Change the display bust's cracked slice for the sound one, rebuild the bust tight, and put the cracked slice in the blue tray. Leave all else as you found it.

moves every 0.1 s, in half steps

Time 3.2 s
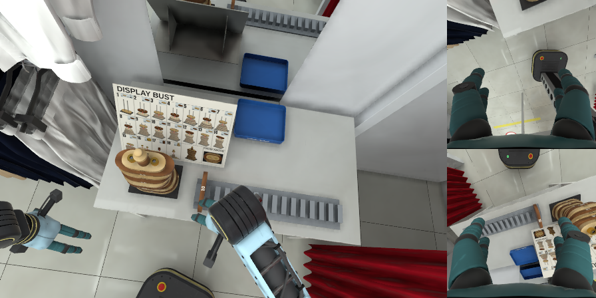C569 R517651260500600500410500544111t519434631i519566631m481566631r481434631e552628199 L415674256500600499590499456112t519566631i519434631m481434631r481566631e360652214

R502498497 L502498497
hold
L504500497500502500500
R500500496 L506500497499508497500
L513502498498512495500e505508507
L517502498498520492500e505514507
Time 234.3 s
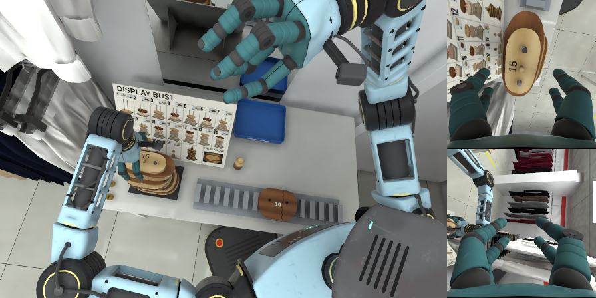C569 R508558297414525455477403490044t519470631i519530631m481530631r481470631e599607316 L454677307500600500505500400094t519555632i519444632m481444632r481556632e445638232

L411498496502400501500t500489499i500511499m500510499r500491499e498496495
L408498497502398501500t500489500i500511500m500510499r500490499e499494493
L410498498502398501500t500487500i500512500m500511500r500489500
L410498498502398501500t500487500i500512500m500512500r500488500
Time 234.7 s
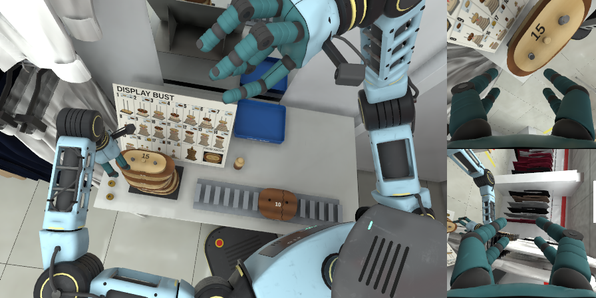C569 R508558297414525455477403489044t519470631i519530631m481530631r481470631e599607317 L439677306501600500558500418067t519540631i519457631m481456631r481544631e445637231

L410498498501396503500t500488500i500512500m500512500r500488500
L408498497501396503500t500493500i500512500m500512500r500488500
L411506496501400503500t500495500i500505500m500511500r500489500
L424536497502414501500t500496500i500505500m500505500r500495500
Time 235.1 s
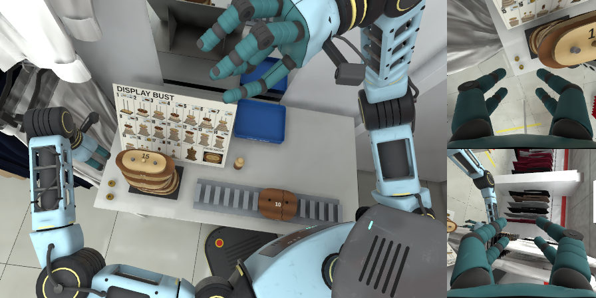C569 R508558297414525455477403490044t519470631i519530631m481530631r481470631e599607317 L424678306501600500593499463046t519531631i519468631m481469631r481531631e445637233

L442572497502434501500t500499500i500501500m500501500r500499500
L465606497501458503500t500494499i500510498m500508498r500492498
L485626498t500499500i500503500m500502500r500497500e499530502
L497638498t500493499i500510498m500510498r500489498
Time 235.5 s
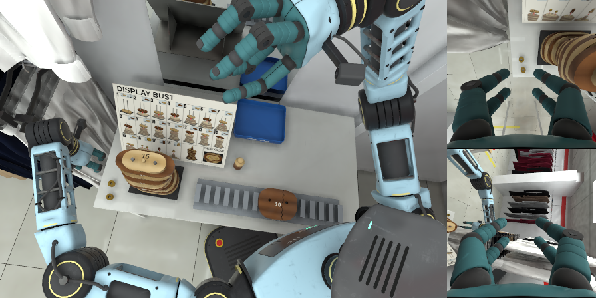C569 R508558297414526455477403490044t519470631i519530631m481530631r481470631e599607317 L418694306500600500599499486037t519527631i519474631m481473631r481527631e445641234

L501642498t500502501i500498501m500499501r500501501
L504642497
L504644497m500496501
L505644498
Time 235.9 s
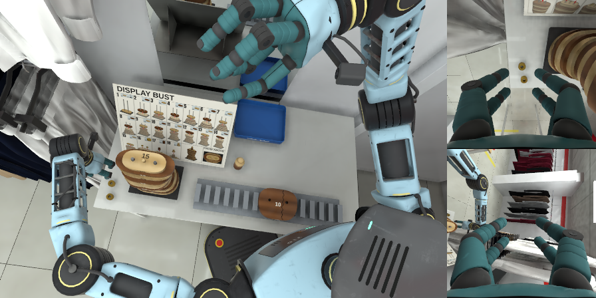C569 R508558297414525455477403489044t519470631i519530631m481530631r481470631e599607316 L418717306500600500599500487040t519528631i519472631m481473631r481527631e446648236

L505636498i500499500
L505598498
L504556497
hold
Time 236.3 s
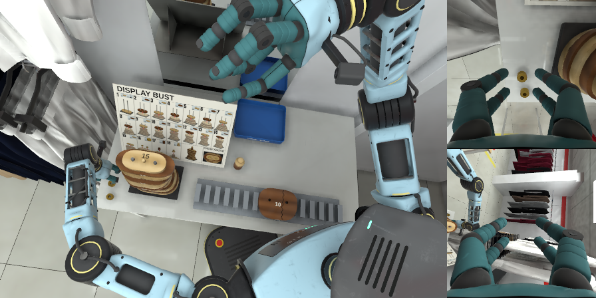C569 R508558297414526455477403490044t519470631i519530631m481530631r481470631e599607316 L418733306500600500599500486040t519528632i519472631m481472631r481528631e448655239

hold
hold
hold
L504514500t500498500i500501500m500501500r500498500
L506530501t500495499i500507499m500507499r500493499
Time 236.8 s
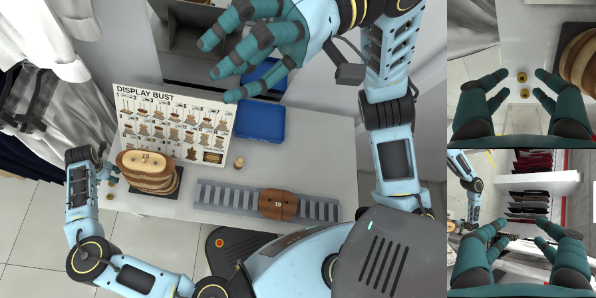C569 R508558297414525455477403490044t519470631i519530631m481530631r481470631e599607316 L418734306500600500599500486040t519528632i519472631m481472631r481527631e448655239

L506548501t500499500i500501500m500501500r500499500
L506554501t500500499i500501500
L504552500500500500500t500501500m500498500
L504546500i500499500
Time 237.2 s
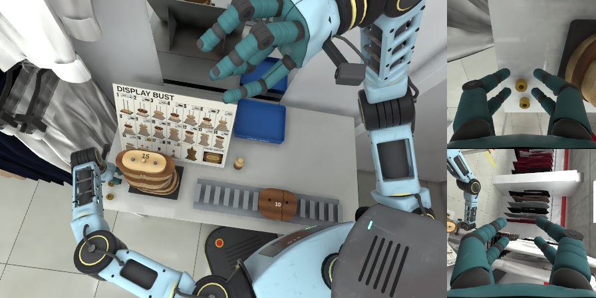C569 R508558297414525455477403490044t519470631i519530631m481530631r481470631e599607316 L418742307500600500599500486036t519526631i519474631m481474631r481526631e450659242

L503530499
hold
hold
hold
hold
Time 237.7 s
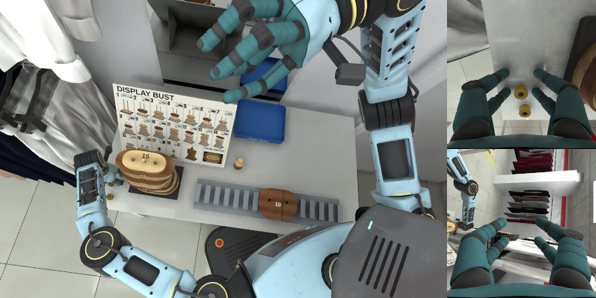C569 R508558297414525455477403489044t519470631i519530631m481530631r481470631e599607316 L418746307500600500599500486036t519526631i519474631m481474631r481526631e451661244

Lt500494500i500506500m500506500r500493500
Lt500497500i500503500m500502500r500497499
Lt500492498i500512497m500512497r500487496
Lt500486495i500522492m500522492r500477491
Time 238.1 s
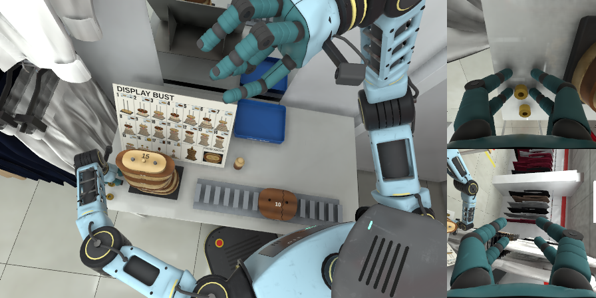C569 R508558297414525455477403490044t519470631i519530631m481530631r481470631e599607316 L418746307500600500599500486023t519520630i519481630m481480630r481518630e452661244

Lt500481493i500528488m500529488r500471488
hold
Lt500493497i500511495m500524489
Lt500495498i500507496
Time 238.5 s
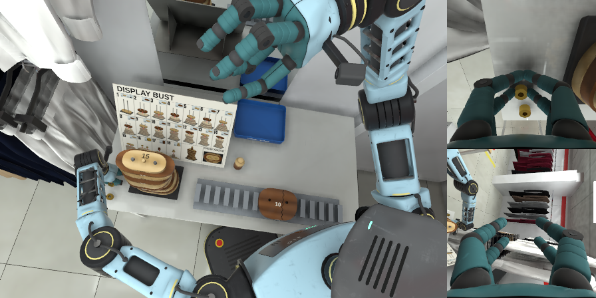C569 R508558297414525455477403490044t519470631i519530631m481530631r481470631e599607316 L418746307500600500599500486000t519509626i519497624m481483629r481516629e451661244

hold
hold
hold
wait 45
L504486497
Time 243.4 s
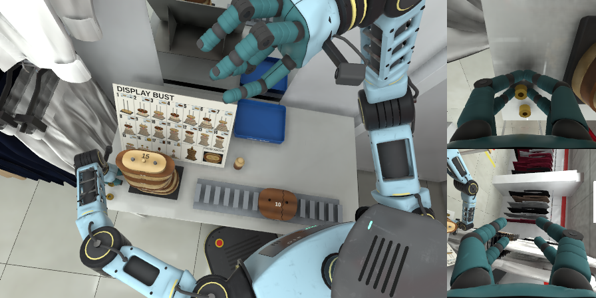C569 R508558297414525455477403490044t519470631i519530631m481530631r481470631e599607316 L418746307500600500599500486000t519509626i519497624m481483629r481516630e451661244

L504468497e491482495
L503432499e484464484
L502398497
L503374499
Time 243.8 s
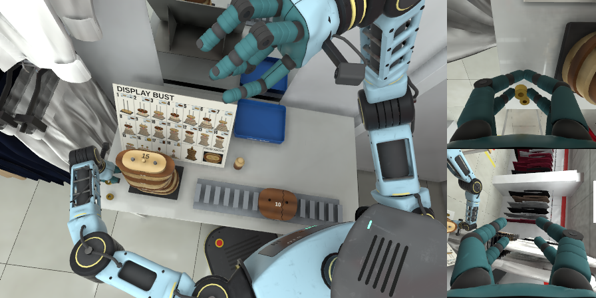C569 R508558297414525455477403490044t519470631i519530631m481530631r481470631e599607316 L418735307500600500599500486000t519509626i519497624m481483629r481516630e449656241

L504362497
L504358497
L504358497
L503358499
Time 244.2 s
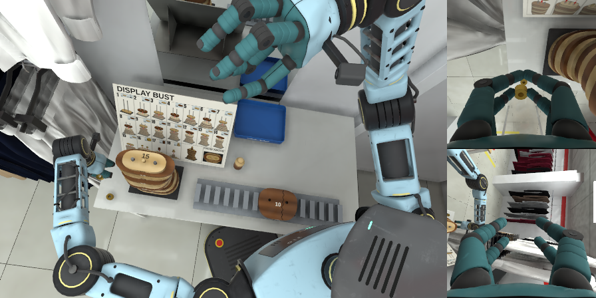C569 R508558297414525455477403490044t519470631i519530631m481530631r481470631e599607317 L418713307500600501599501486000t519509626i519497624m481483629r481516630e446649235

L503358499e496456500
L503358499e498454503
L504356497
L504356497
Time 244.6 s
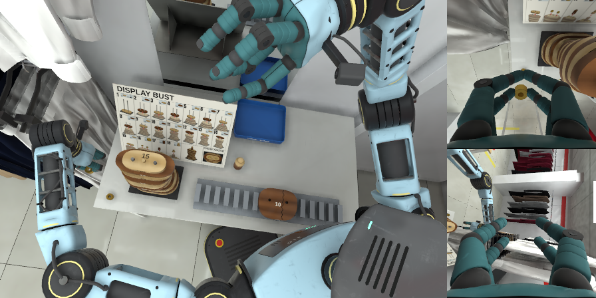C569 R508558297414525455477403490044t519470631i519530631m481530631r481470631e599607317 L418691307500600501599500486000t519509626i519497624m481483629r481516630e445642234

L507360495498498499500
L530382483498488499500
L556410465498474499500
L580446451500462500500
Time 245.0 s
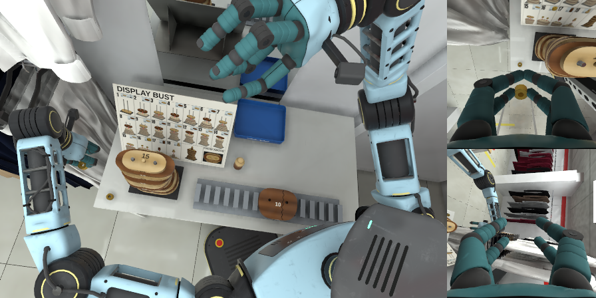C569 R508558297414525455477403490044t519470631i519530631m481530631r481470631e599607317 L423673304500600501600500494000t519509626i519497624m481483629r481516630e445636233

L595472445500456500500
L603488454500454500500
L608494471499452497500
L612498496499450497500e500496496
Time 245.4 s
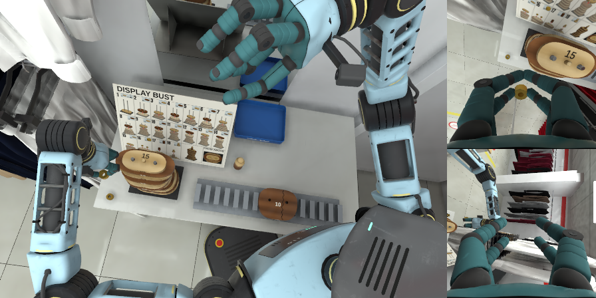C569 R508558296414526455477403489044t519470631i519530631m481530631r481470631e599607316 L439671297499600501598501519000t519509626i519497624m481483629r481516630e444637223

L616500518497450496500e503492524
L619500541499450497500
L618502556499452497500
L606522557501458498500
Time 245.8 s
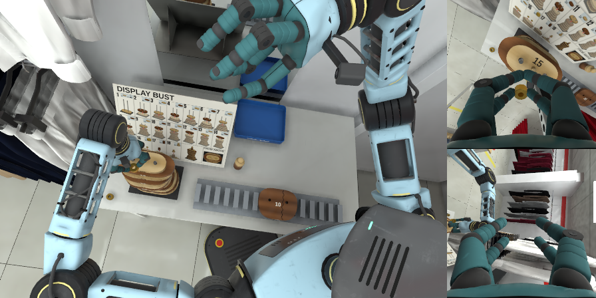C569 R508558297414525455477403490044t519470631i519530631m481530631r481470631e599607317 L457671304499600500589501545000t519509626i519497624m481483629r481516630e444636229

L587542549501466498500
L556546531
L531536515
L514520503501496498500
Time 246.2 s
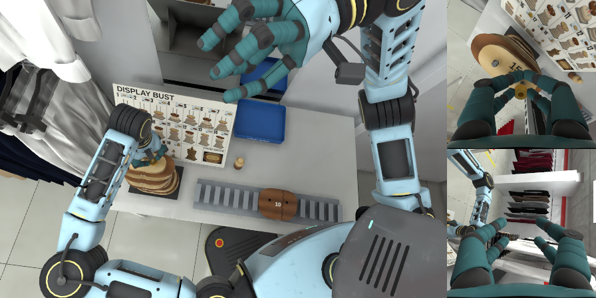C569 R508558297414525455477403490044t519470631i519530631m481530631r481470631e599607316 L465678309500600500583500555000t519509626i519497624m481483629r481516630e446637236

hold
hold
hold
hold
L501498498
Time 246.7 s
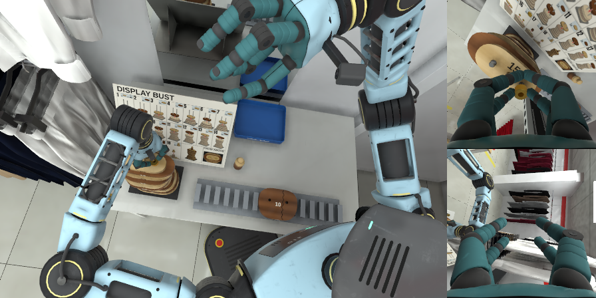C569 R508558297414525455477403490044t519470631i519530631m481530631r481470631e599607316 L466679309500600501583500556000t519509626i519497624m481483629r481516630e446638236

L501498498
hold
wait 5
L502500501
L503502504
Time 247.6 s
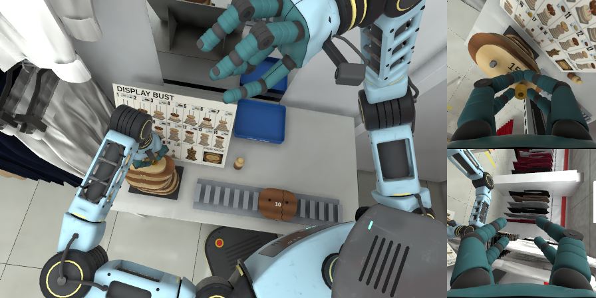C569 R508558297414525455477403490044t519470631i519530631m481530631r481470631e599607316 L466679309500600501583500556000t519509626i519497624m481483629r481516630e446638236

L503506504
L502508501
L503510499
L504510497499502502500
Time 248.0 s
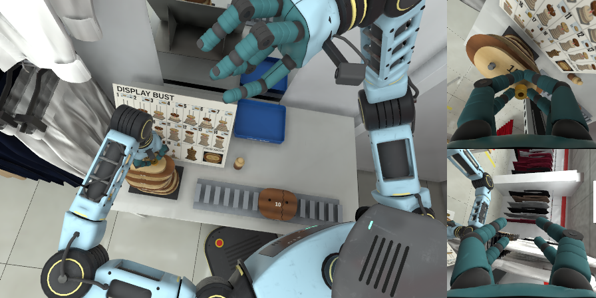C569 R508558297414525455477403490044t519470631i519530631m481530631r481470631e599607316 L466680310500600500583500556000t519509626i519497624m481483629r481516630e446638236

L505506498499512502500
L506502501500526500500
L510500503500548500500
L513500505500570500500e502498508
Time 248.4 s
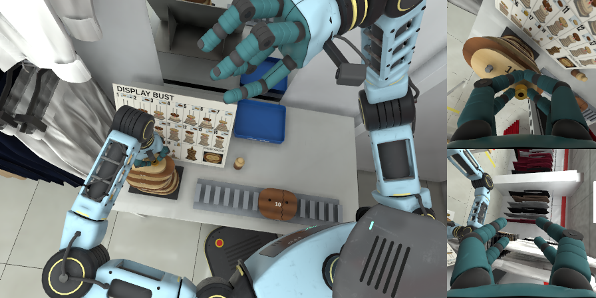C569 R508558297414525455477403489044t519470631i519530631m481530631r481470631e599607316 L466681310500600500589500545000t519509626i519497624m481483629r481516630e446639237

L519500503500600500500e502498508
L522500501500624500500e502498508
L527500497500642500500e502500505
L527500492500650500500e501500503
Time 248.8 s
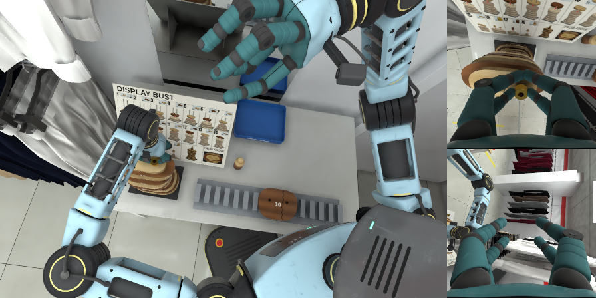C569 R508558297414525455477403490044t519470631i519530631m481530631r481470631e599607317 L469681310500600500599500486000t519509626i519497624m481483629r481516630e446638238

L526500487500652500500e499500497
L521500482500652500500
L519500478500654500500
L514500476500654500500
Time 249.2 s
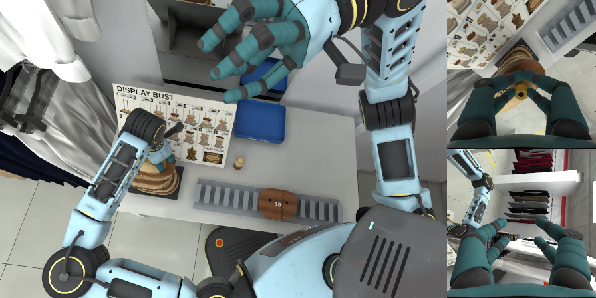C569 R508558297414525455477403490044t519470631i519530631m481530631r481470631e599607316 L473681308500600500555500416000t519509626i519497624m481483629r481516630e446638237

L508500473500654500500
L502500471500652500500
L497500473500652500500e496498475
L491500475499654502500
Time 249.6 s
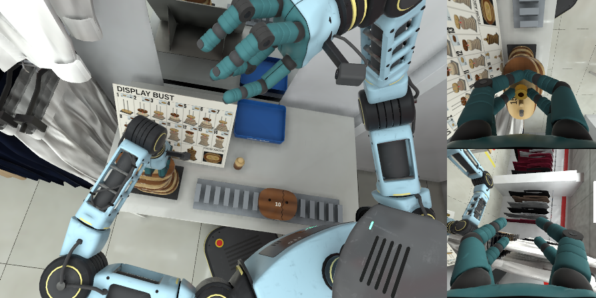C569 R508558297414525455477403490044t519470631i519530631m481530631r481470631e599607316 L473681304500600501473501404000t519509626i519497624m481483629r481516630e445639233

L487500479499654502500
L483498481497654501500
L480498487497652501500
L477500492499652502500
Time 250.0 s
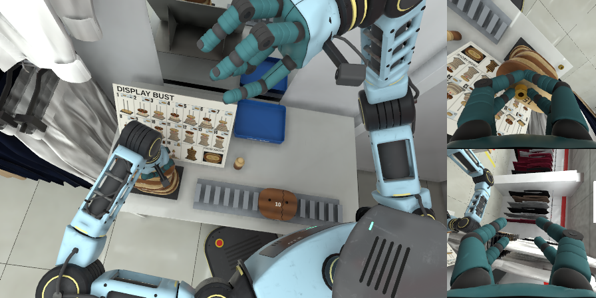C569 R508558297414525455477403489044t519470631i519530631m481530631r481470631e599607316 L470681301500600500410500457000t519509626i519497624m481483629r481516630e444639230

L477500496499652502500e500498491
L476498503499654502500
L477498508499654502500
L480498512499646502500
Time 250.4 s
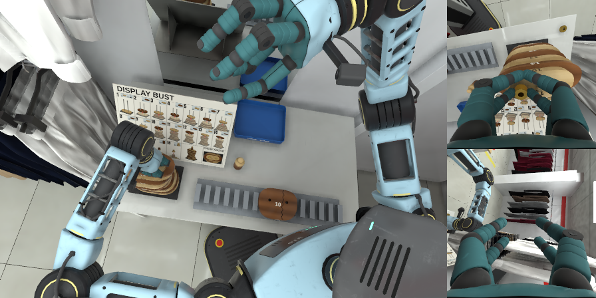C569 R508558297414525455477403489044t519470631i519530631m481530631r481470631e599607317 L466681301500600500408500539000t519509626i519497624m481483629r481516630e444639229

L488500509500606500500
L494500506502560501500
hold
hold
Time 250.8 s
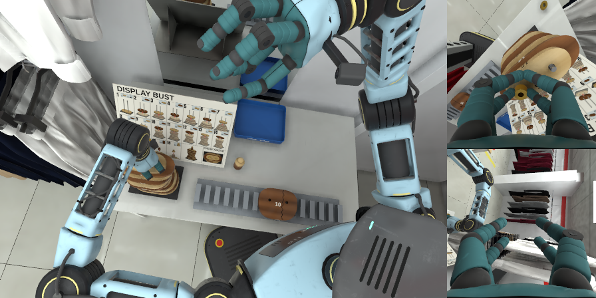C569 R508558297414525455477403490044t519470631i519530631m481530631r481470631e599607317 L464681302500600500435500576000t519509626i519497624m481483630r481516630e444640229

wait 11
L504498500i500507496
L507498499499496502500t500500501i500501500m500517493r500484493
L508500498500486500500t500509503i500489505m500504499r500497499
L509500496500470500500t500514504i500480506m500494501r500507501
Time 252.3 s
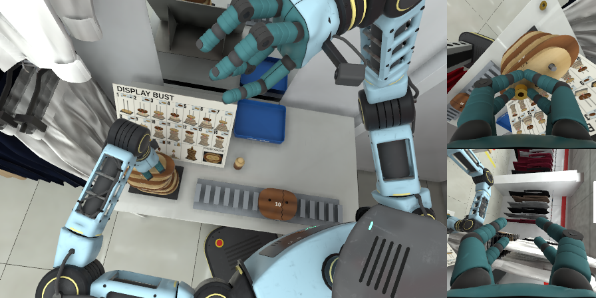C569 R508558297414526455477403489044t519470631i519530631m481530631r481470631e599607317 L465681302500600500434500575000t519511628i519495625m481482630r481517630e444640230

L515500494500432500500t500513503i500481505m500493501r500508501
L519498490500396500500t500508502i500487503m500493501r500508501e502496501
L524498490500370500500m500496501r500505501e503494499
L523498492500360500500m500499501r500502501e501496503
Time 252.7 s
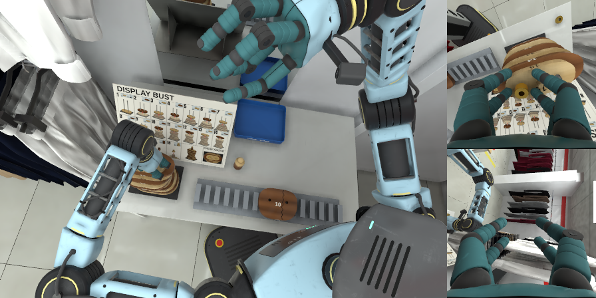C569 R508558297414525455477403490044t519470631i519530631m481530631r481470631e599607317 L467681301500600500407500537030t519524631i519477631m481476631r481525631e444640229

L525498496500356500500e502494505
L524498502501354498500r500501500
L524498506501354498500
L524498511501352498500
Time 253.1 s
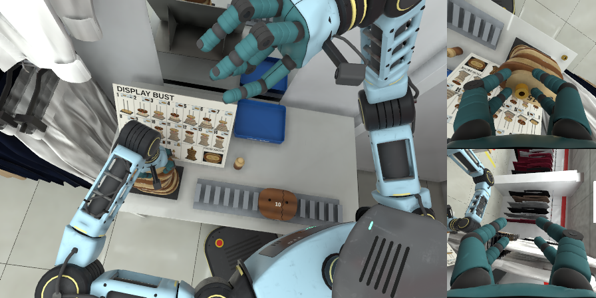C569 R508558297414526455477403490044t519470631i519530631m481530631r481470631e599607316 L470681301500600500409500459031t519524631i519476631m481476631r481524631e444639230

L520498513501352498500
L517500519501352498500
L512500520500354500500e505498524
L507500520500354500500e505496524
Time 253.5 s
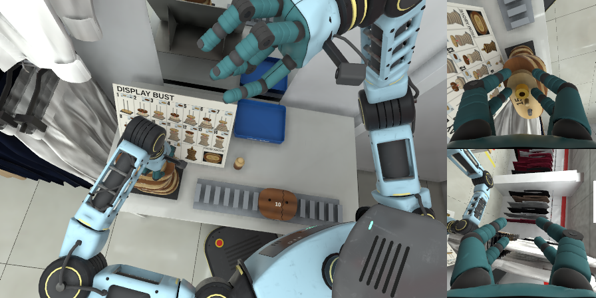C569 R508558297414525455477403490044t519470631i519530631m481530631r481470631e599607316 L473681304500600500468500405031t519524631i519476631m481476631r481525631e445639234

L502498522500354500500e504496521
L500498521503354499500e505498519
L496498520502354501500e505496516
L490498517502354501500
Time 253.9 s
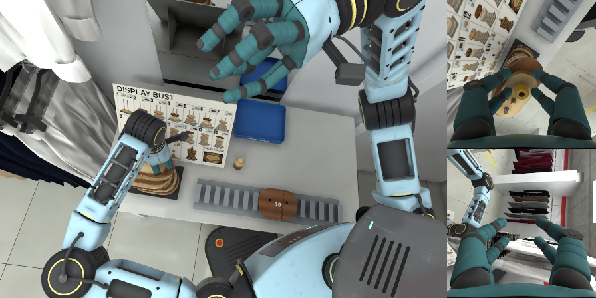C569 R508558297414525455477403490044t519470631i519530631m481530631r481470631e599607317 L473681308500600500547500412031t519524631i519476631m481476631r481525631e446639237

L485498515500352500500
L483498511502354501500
L480498507502354501500
L480498503502354501500e499498497
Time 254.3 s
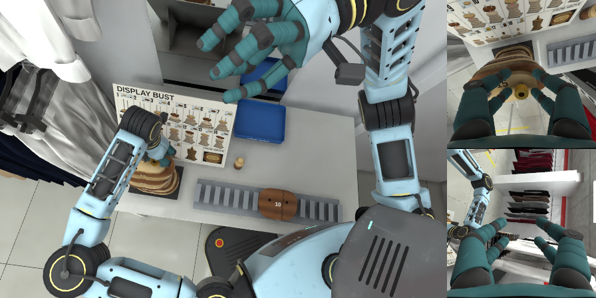C569 R508558297414525455477403490044t519470631i519530631m481530631r481470631e599607316 L470681310500600500596500474031t519524631i519476631m481477631r481525631e446639238

L479498497502354501500m500499500e498496492
L480498491502360501500m500498500e497494489
L486500492500398500500
L494498494500442500500
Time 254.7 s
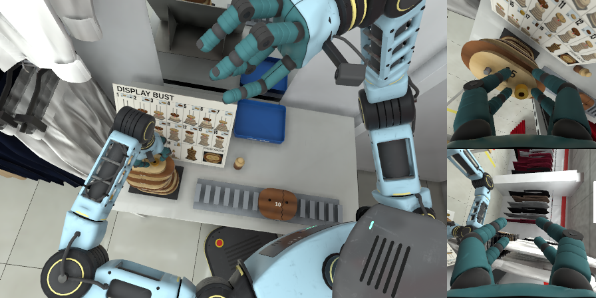C569 R508558297414525455477403489044t519470631i519530631m481530631r481470631e599607317 L466681309500600500588500547031t519524631i519476631m481476631r481525631e446638236

L501498498
hold
hold
hold
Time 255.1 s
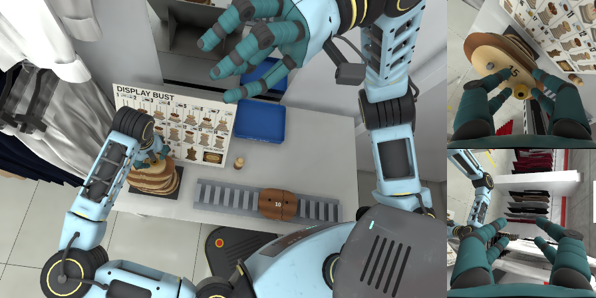C569 R508558297414525455477403490044t519470631i519530631m481530631r481470631e599607317 L466681309500600500583500556031t519524631i519476631m481476631r481525631e446638236

Lt500495500i500505500m500505500r500495500
hold
Lt500495500m500505500
Lt500495500i500505500m500505500r500495500
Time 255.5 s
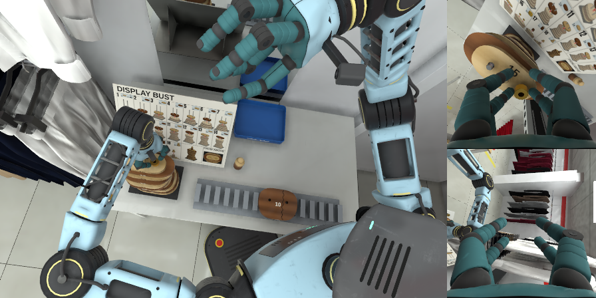C569 R508558297414525455477403489044t519470631i519530631m481530631r481470631e599607317 L466681309500600500583500556022t519519631i519481631m481480631r481520631e446638236

Lt500496500i500504500m500505500r500495500
Lt500499500i500501500m500501500r500499500
Lt500496498i500506497m500508497r500493497
Lt500491496i500515494m500518493r500484494
L507500499500524500500t500485493i500523489m500526488r500476489
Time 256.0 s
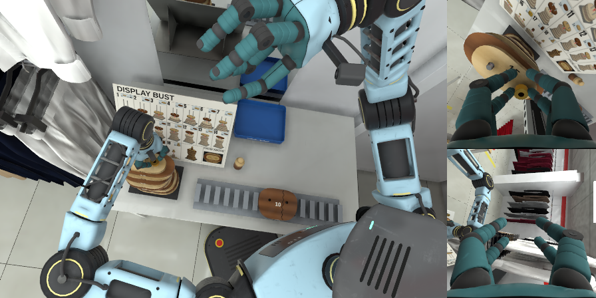C569 R508558297414525455477403490044t519470631i519530631m481530631r481470631e599607317 L466681309500600500583500556008t519512629i519488629m481482631r481517630e446638236

L514498503500570500500t500487493i500520489m500528486r500474487
L523498504500612500500t500493496i500512493m500526487r500476488
L527498501500638500500t500495498i500508496m500523489r500478490
L529498498500646500500t500496499i500507497m500522490r500479491e503498506
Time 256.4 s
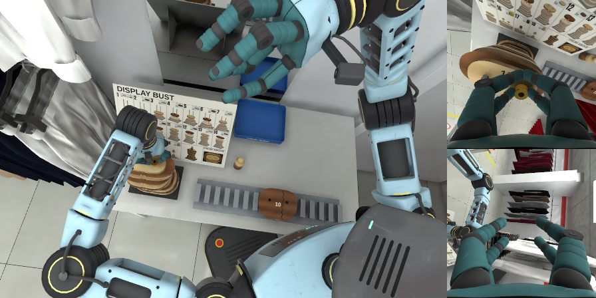C569 R508558297414525455477403490044t519470631i519530631m481530631r481470631e599607317 L468681310500600500599500510000t519507627i519496625m481483631r481516630e446639237

L527498492500650500500i500506497r500480491
L526498487500650500500m500521490
L523498483500650500500t500497498i500505497m500520491r500482492
L520498481500650500500t500507504i500489505m500502500r500498501
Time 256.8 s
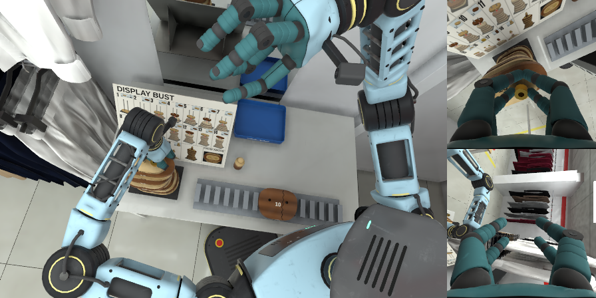C569 R508558297414526455477403489044t519470631i519530631m481530631r481470631e599607316 L472681309500600501575500433000t519508627i519496626m481483631r481517630e446639237

L514498478500650500500m500503500e497500489
L511500476499650502500t500506503m500504500e496500486
L505500475499650502500r500496500e497496485
L500500475497650501500m500506499
